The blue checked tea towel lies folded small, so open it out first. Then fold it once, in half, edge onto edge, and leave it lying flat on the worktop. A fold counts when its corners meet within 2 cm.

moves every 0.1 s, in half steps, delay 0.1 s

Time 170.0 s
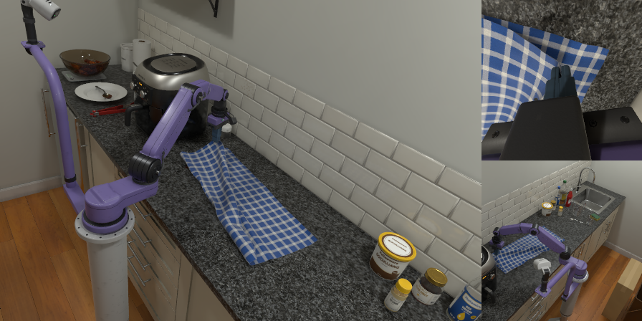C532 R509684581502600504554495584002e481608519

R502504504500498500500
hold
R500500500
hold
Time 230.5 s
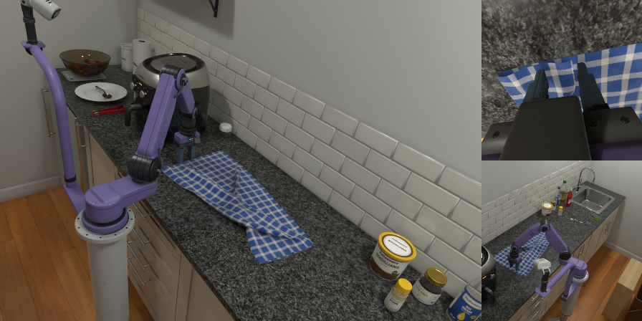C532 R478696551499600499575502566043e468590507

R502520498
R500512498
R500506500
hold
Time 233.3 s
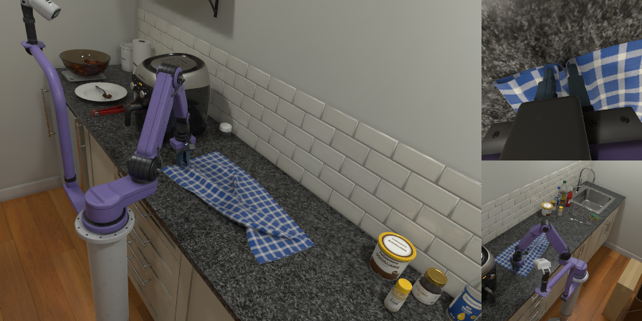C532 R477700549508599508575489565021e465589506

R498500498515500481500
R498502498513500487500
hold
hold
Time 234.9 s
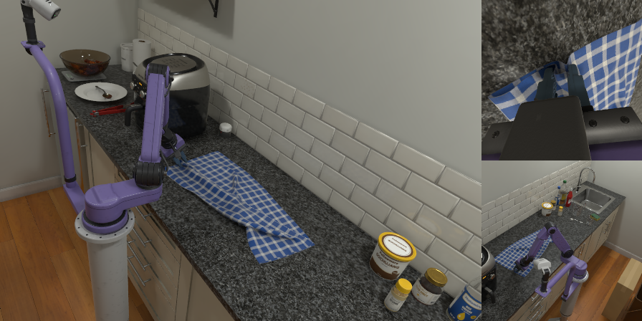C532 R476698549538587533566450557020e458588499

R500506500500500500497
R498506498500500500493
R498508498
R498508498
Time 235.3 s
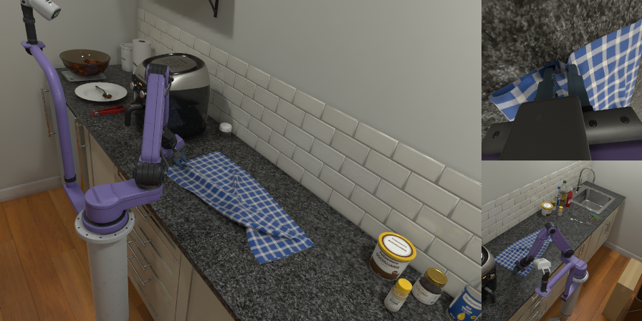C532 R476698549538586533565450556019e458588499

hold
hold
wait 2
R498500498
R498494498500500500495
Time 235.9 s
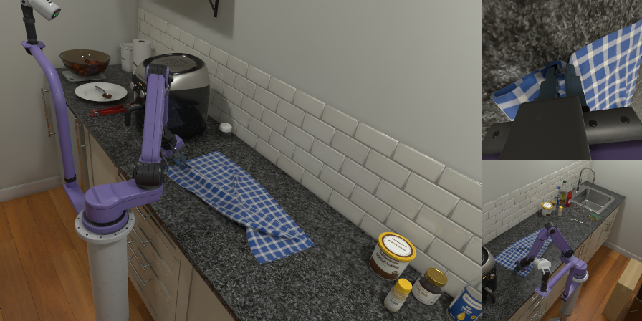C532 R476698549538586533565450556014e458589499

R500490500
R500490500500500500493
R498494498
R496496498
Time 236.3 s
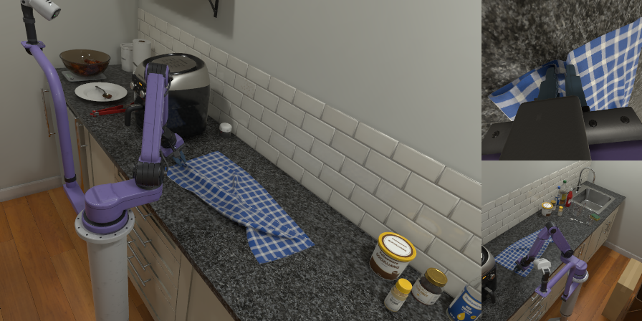C532 R476696548538586533565450556014e458587498

R498498500500500500494
R500500500500500500494
R500500500500500500494
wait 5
R502492500498500502500
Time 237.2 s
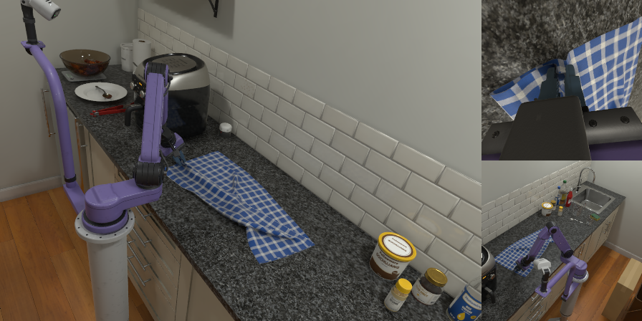C532 R475696548538586533565450556013e457587498

R502480502496500504500
R506468504491500507500
R508458505489500509500
R510454507489500511500
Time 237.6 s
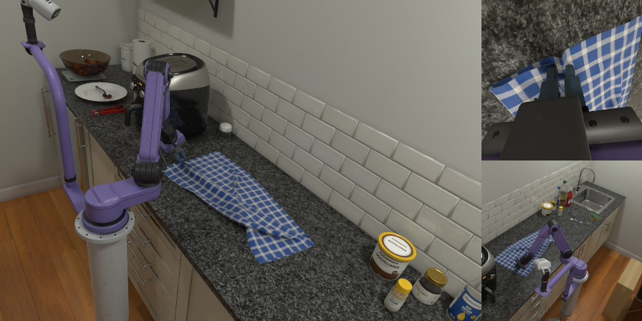C532 R476692548535589530567454558013e458584495

R511454509489500511500
R513456511489500513500
R519454515485500515500
R526448524481500521500
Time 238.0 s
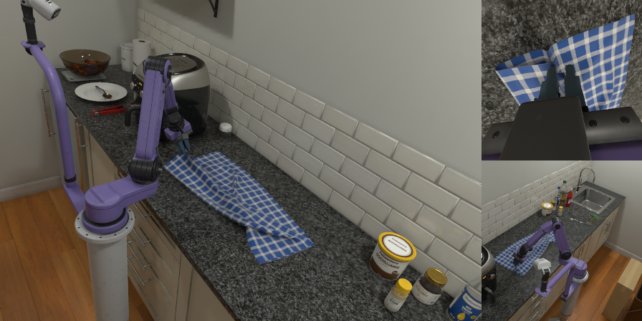C532 R479682550527594523571465561013e460580490

R534450530480500523500
R538458535482498523500
R532470530487498517500
R525482522491500511500
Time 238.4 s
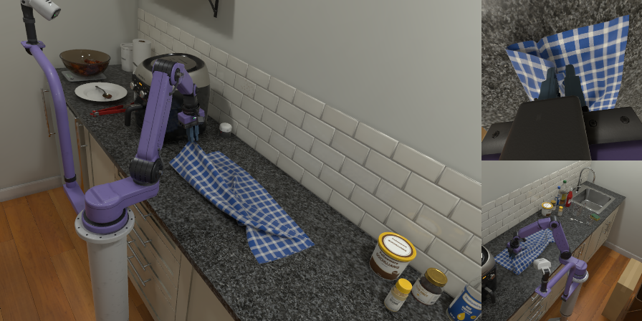C532 R486671557511599508575486565013e466583494

R515490511
hold
hold
hold
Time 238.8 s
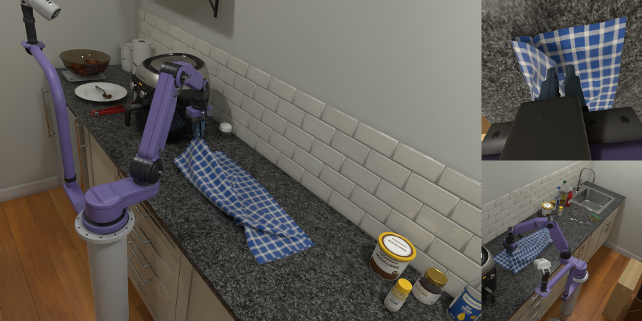C532 R489668560506600504576493565013e469585497

hold
hold
R509500511498500502500
R521498519498500504500
R536498530496500506500
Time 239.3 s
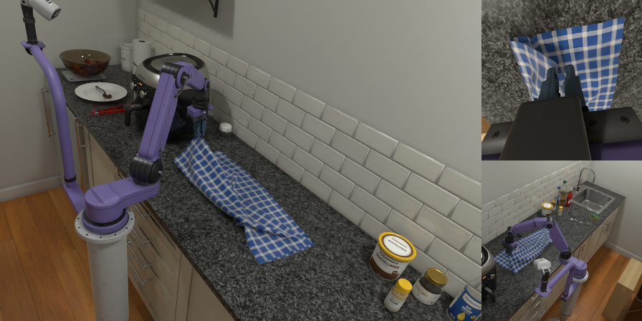C532 R491668561505600503575494565013e469586498

R549498543496500506500
R551508547496500506500
R549518545498500504500
R545528543
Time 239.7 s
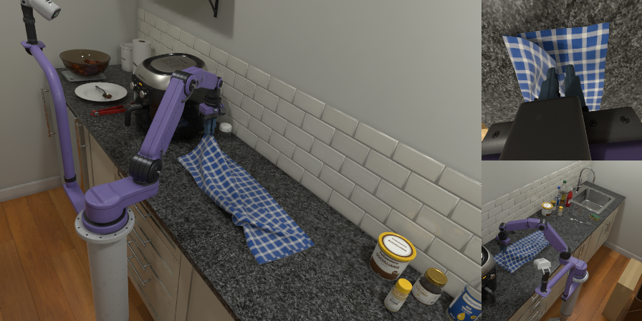C532 R502670572500600500576500565013e477597511

R542534539
R530528530
R519518519
R507508509
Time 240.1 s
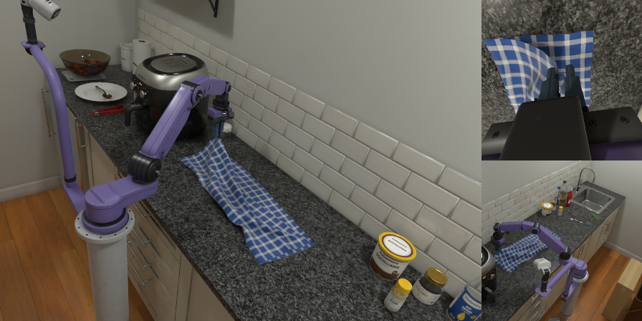C532 R508675578500600500576500566013e481605517

R504504502500500500500
hold
hold
hold
R504506506500504500500
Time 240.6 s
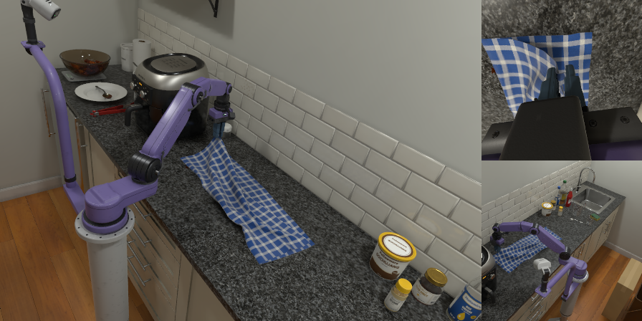C532 R509676579500600500575500566013e482607518

R509514513500508500500
R517526521500514500500
R522534530500520500500
R520542527500518500500
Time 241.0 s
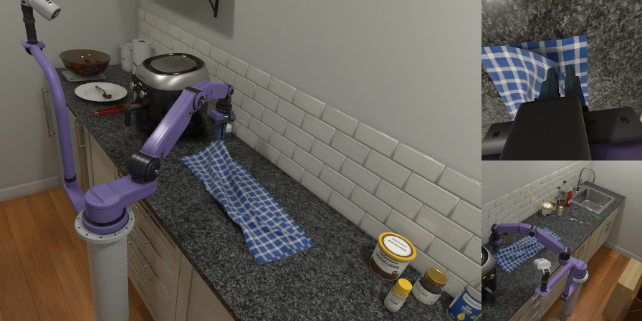C532 R512680582500600500581500559013e483612521

R517546521500514500500
R509548515500510500500
R503544508
R500534504
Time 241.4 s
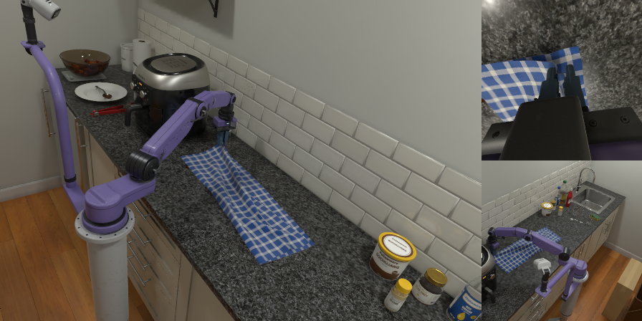C532 R515691586499600499586501551013e486623526

R500522502
R500510500
hold
hold
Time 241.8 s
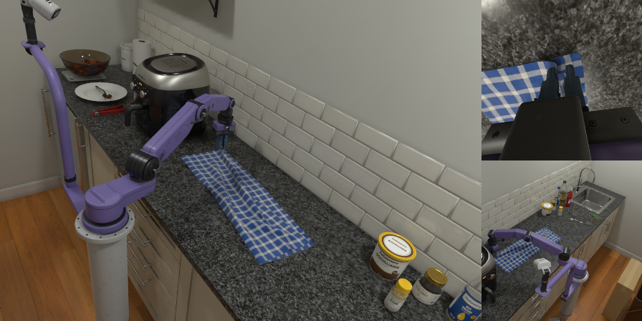C532 R515695587500600500586501551013e486626527

hold
R502504502504500496500
R502508502509500493500
R502514500511500491500
R504516500513500487500
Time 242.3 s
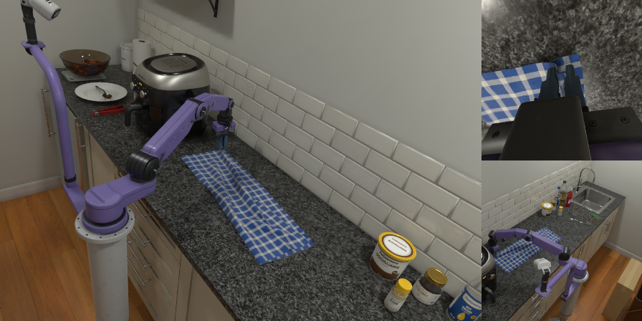C532 R515695587502600503586497551013e485623526

R504514500513498489500
R502510500509500493515
R500504500504500496500
hold
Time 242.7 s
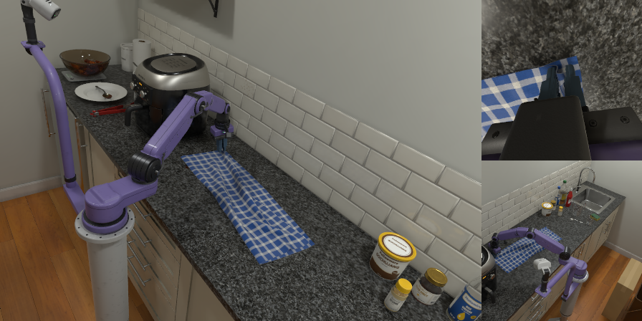C532 R516699587510599512585485550013e484617523

hold
hold
hold
R502500500
R506494502
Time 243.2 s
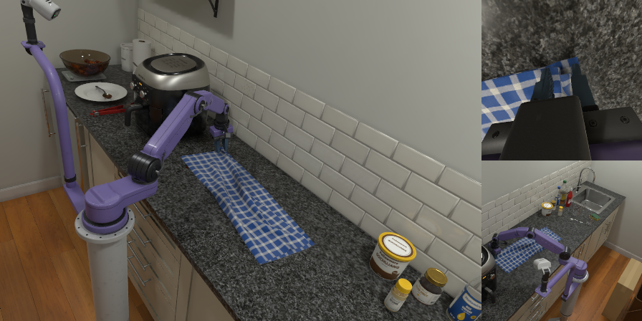C532 R516699587510599512585485551028e484616523

R512488507
R519490511
R525496516
R521506513
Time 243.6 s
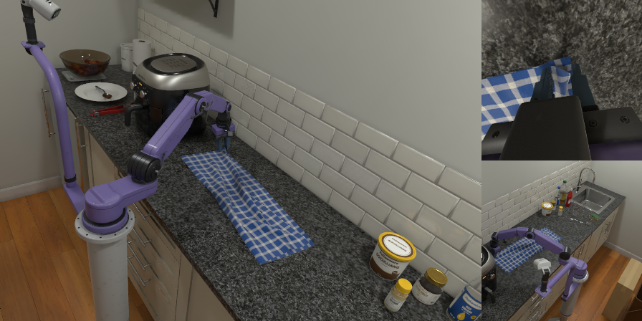C532 R518697588510599512585485551028e485618524

R513510509
R506512502
R502510500
R500506500
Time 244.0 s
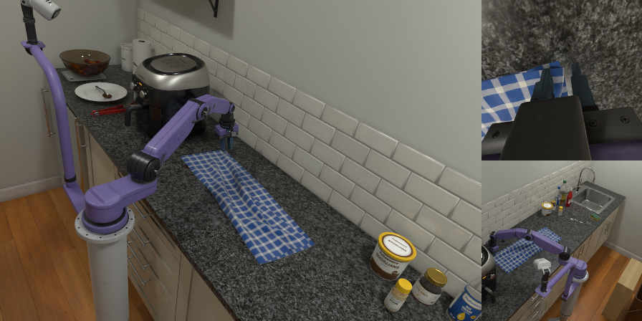C532 R521698591510599512585485551028e487623526

hold
R500502500
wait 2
R500492500
R500480496
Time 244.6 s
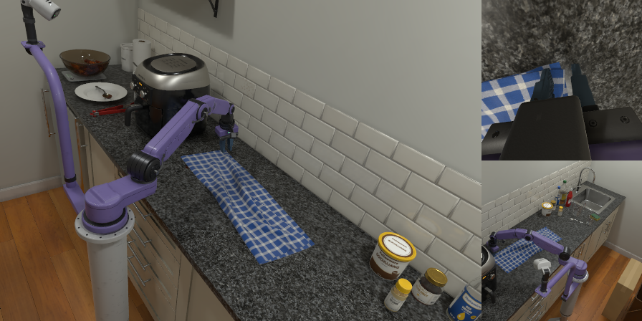C532 R521699590510599512585485551028e487623526

R497462490
R495450484
R495454482
R497468486
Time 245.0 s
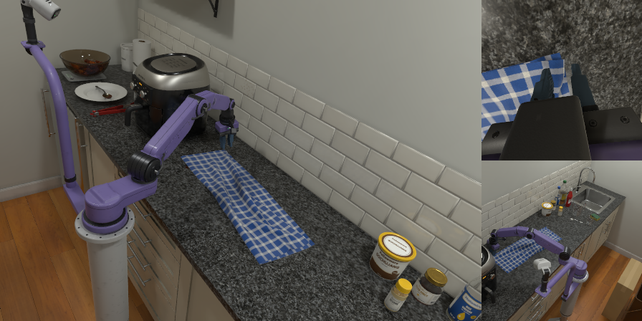C532 R521692588510599512585485551028e486618523

R496484494
hold
hold
hold
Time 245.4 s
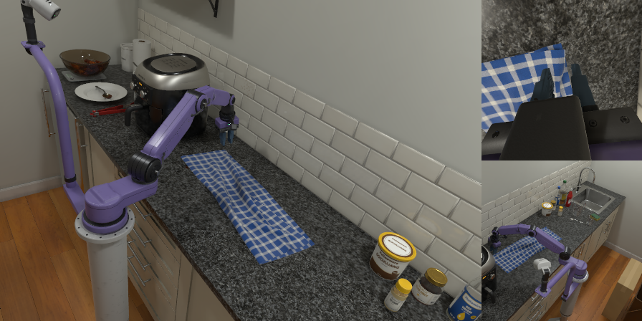C532 R520687587510599512585485551028e486614521

R507498482498502502503
R515494461498504502507
R524490433496504504500
R530488414493506508511
R537488402491508509500
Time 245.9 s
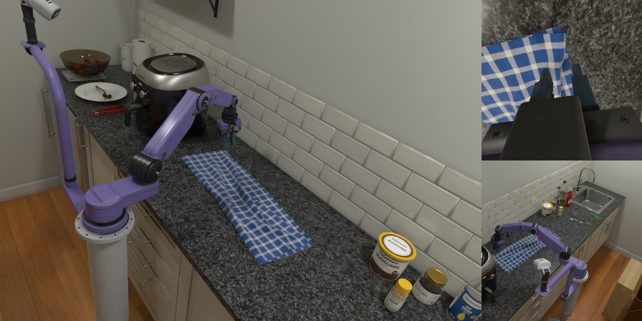C532 R523686578509599510586487549035e488609516

R535490400491506507504
R531496402494506506500
R528502404496506504503
R526508408496506504500
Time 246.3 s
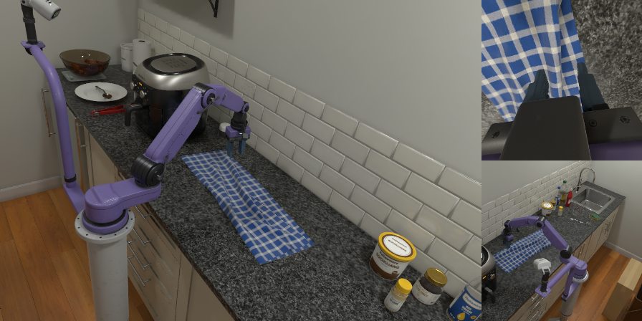C532 R531684557504600504589495545043e493600504

R526512410496506504503
R524512409496506504500
R522510415496506504500
R516508435
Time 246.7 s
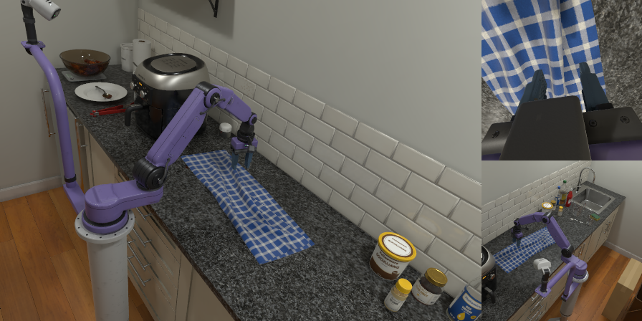C532 R537686536501600501591498541049e497595492

R511506457498502500500
R505504478
hold
R500500500
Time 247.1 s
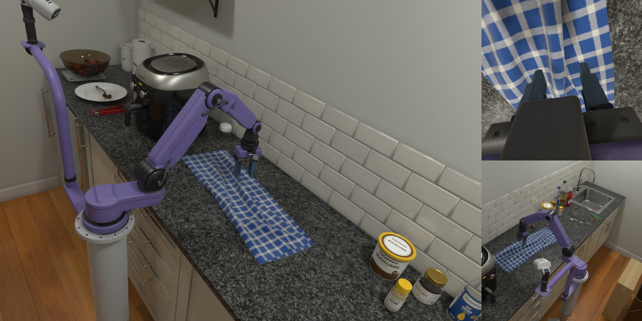C532 R540688526501600500592499539049e499593487

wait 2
R496508504500504502500
R491518507500506502500
R489528509500508500500
R487536509500508500500
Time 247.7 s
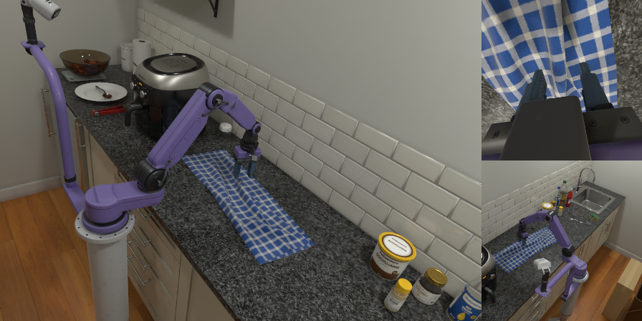C532 R539690527500600500593500536049e499595489

R489538507500506500500
R496534504
R500524500
R500514500
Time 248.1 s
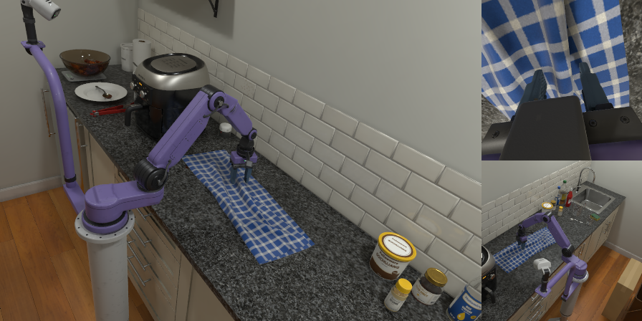C532 R537698528500600500595500533049e501597492

R500508500
hold
hold
R500498500500500500460
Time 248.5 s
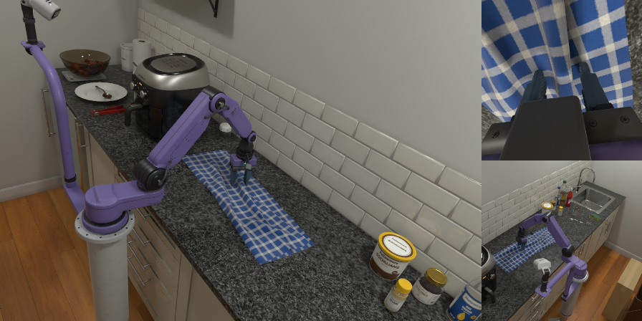C532 R537700528500600500595500533049e501598492

R500498500500500500460
R500500500500500500460
hold
hold
R500500500500500500480
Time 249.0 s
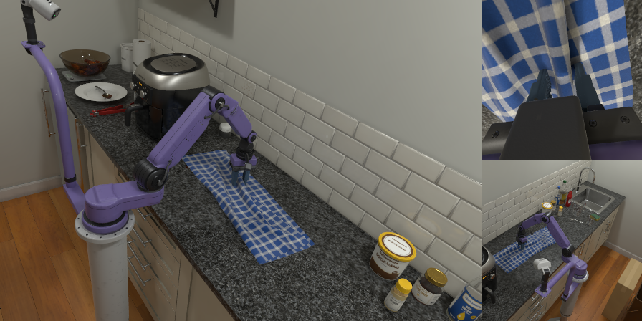C532 R537700528500600500595500533020e501598492

hold
hold
hold
hold
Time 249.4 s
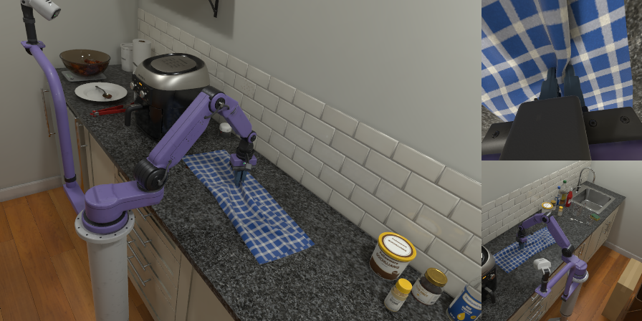C532 R537700528500600500595500533011e501598492

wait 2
R502490500
R504480502500496500500
R506466504500492500500
R510456507500490502500
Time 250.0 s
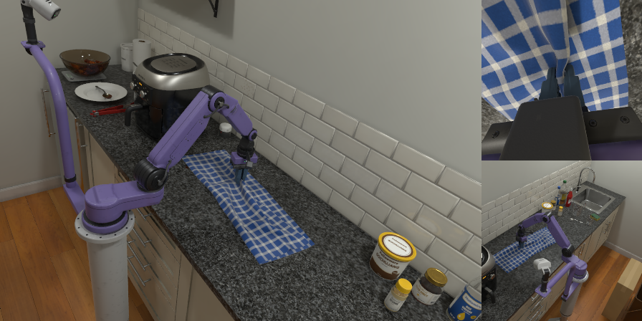C532 R537697528500600500594500535011e501597492

R519454513500486500500
R523458516500482500500
R519470515500484500500
R515482511500490500500
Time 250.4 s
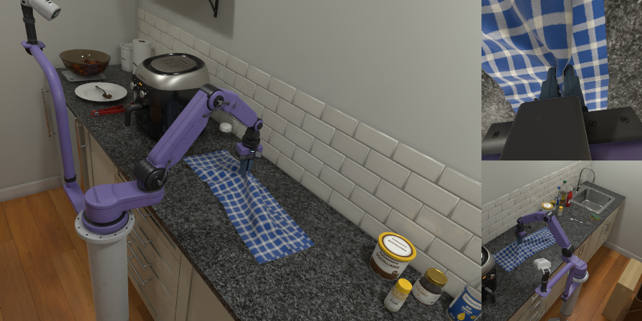C532 R541687531500600500589501545011e500596490

R508492507
R504498502500498500500
hold
hold
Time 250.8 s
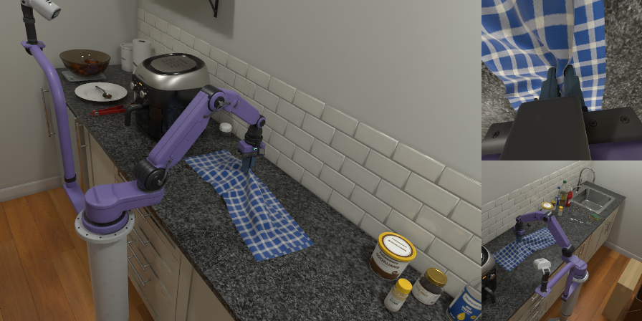C532 R543685532499600500587501549011e500596491

hold
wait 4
Re491496509
hold
Re489496513
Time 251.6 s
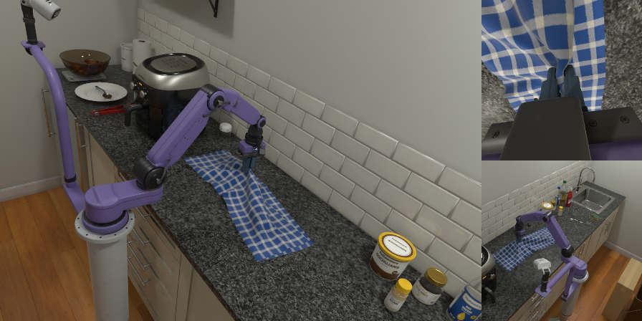C532 R543685532499600500587501548011e500596492

hold
Re487498513
hold
Re487502511
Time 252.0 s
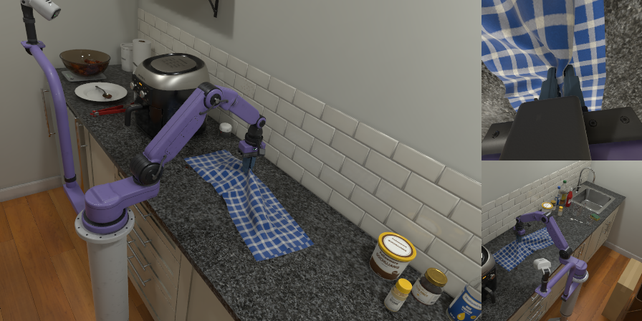C532 R543685532499600500587501548011e498596494

hold
Re487504511
hold
R498500502502500498500e486502507
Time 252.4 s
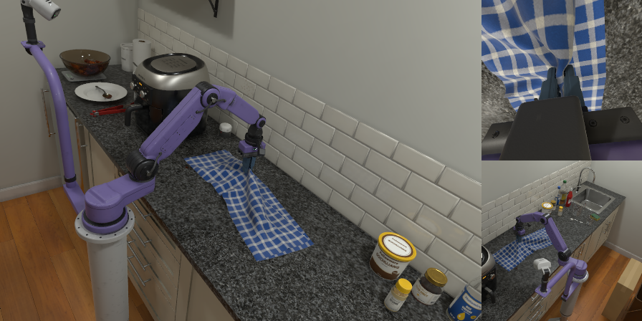C532 R543685532499600500587501548011e496597496

R500502500504500494500
R502504502507498486500
R504508500511498479500
R502510500514498475500
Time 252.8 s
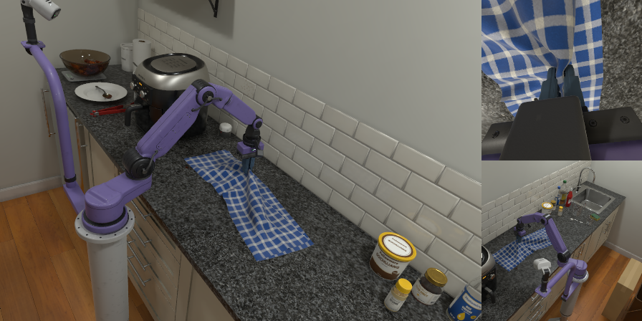C532 R543686532507600504587492549011e493595497

R502508500516498473500
R502508502516496471500
R504508502516496471500
R504508502516498471500
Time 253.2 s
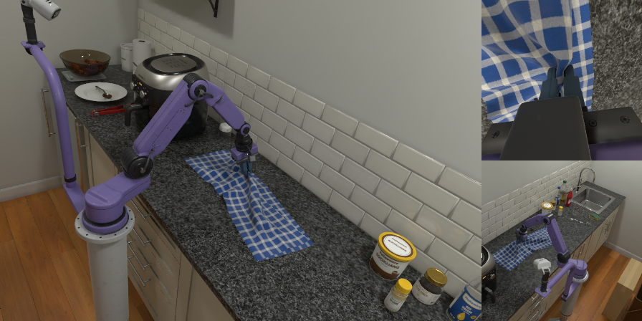C532 R544688533527595517581468549011e487591494

R506512500516498471500
R504518504516498473500
R504524504516500477500
R502526502511500481500
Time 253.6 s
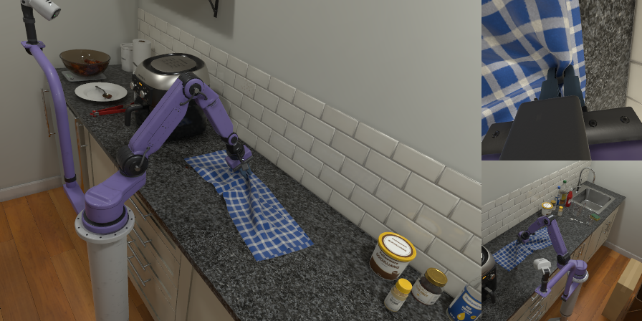C532 R544692533545584528572446544011e483590494

R500526500507500486500
R498522498505500492500
R496516496
R498508498500500500511
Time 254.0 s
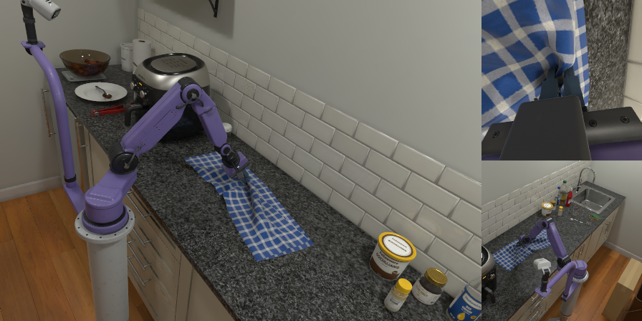C532 R544697533553578533567438541011e482595496

R504500502
R508494507500500500523
R510492507
R510490505500500500535
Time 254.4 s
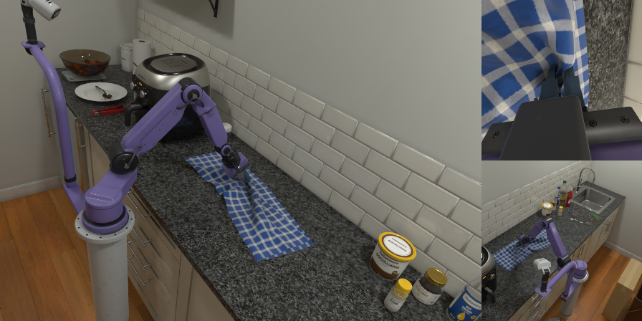C532 R546696534553578533567438541034e483596497

R508494505
R506498502
hold
hold
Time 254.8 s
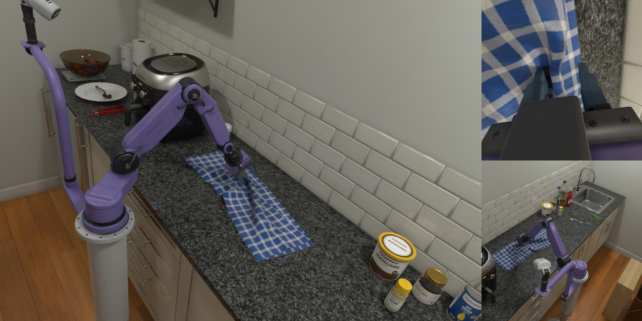C532 R547695534553578533567438541046e483595497

R500500502
hold
R498496500500500502500
R496486496498500506500
R493474491495500510500
R489462487493502514500
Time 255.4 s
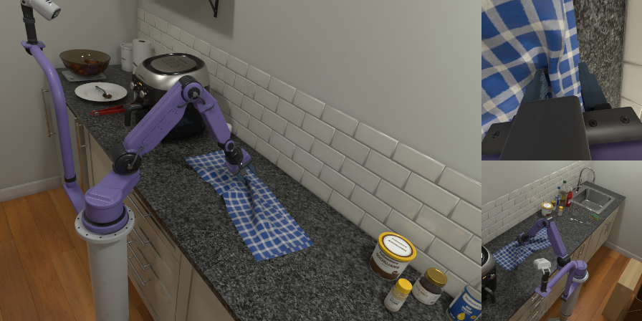C532 R546692534549581531569441542046e483592495

R493462478489504517500
R504476466486504523500e520478465
R511490457486502527500
R515498455484502529500
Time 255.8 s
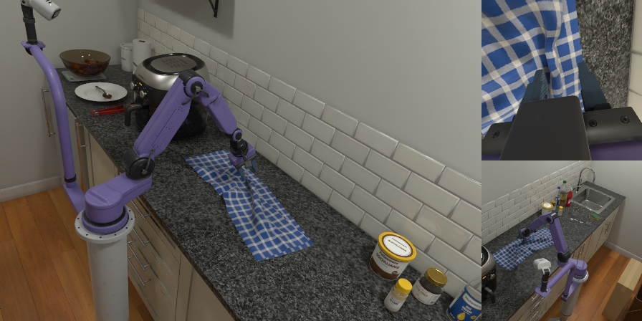C532 R546686527536591522579458545046e486587488

R521502451484504531503
R521502451484504531500
R521502449484504529500
R519502451484504529500
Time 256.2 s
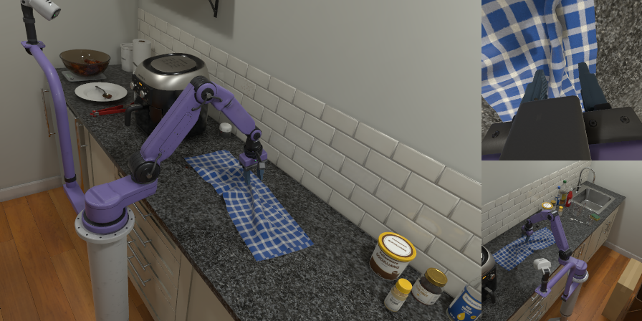C532 R551686517517598510586480547046e493589485

R517500457484504525500
R512500469489502517500
R507500482493502510500
R503500492
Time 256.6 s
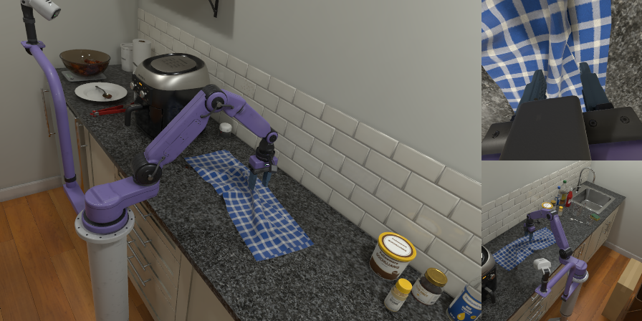C532 R554686509501600501589499546049e502593483

R500500498500500502500
hold
hold
R498504500500504500500
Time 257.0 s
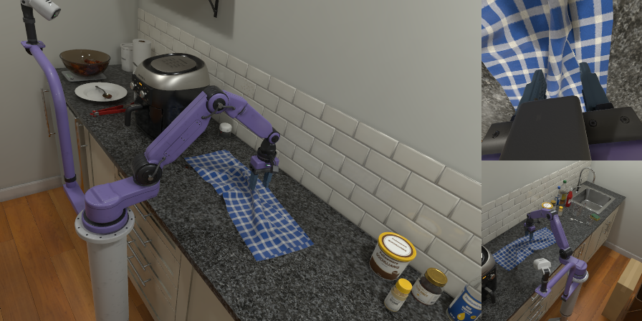C532 R554686508499600500589501545049e503594483

R496508498500510500495
R494512496500518498500
R492514493500526498490
R492518493500528500500
